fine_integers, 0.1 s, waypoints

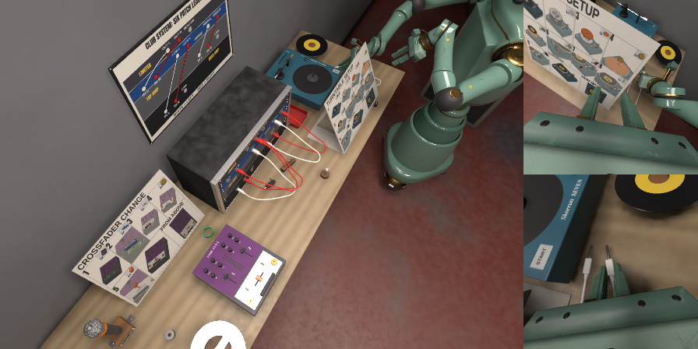R 654 -31 16, 68 0 -73, 0 -100 0, 13. L 462 148 261, 65 0 -76, -1 -100 -1, 36. Base. Camera 868 1331 1298, 7 -45 -89, -99 -15 0
65356,-3073,1563,-29228,-14,-11430,1282,46221,14798,26062,-29402,162,-10935,3577,0,0,0

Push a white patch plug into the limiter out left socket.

65189,-3301,1963,-29226,-20,-11425,0,46116,14174,25662,-29364,151,-10999,3577,-7,-25,2
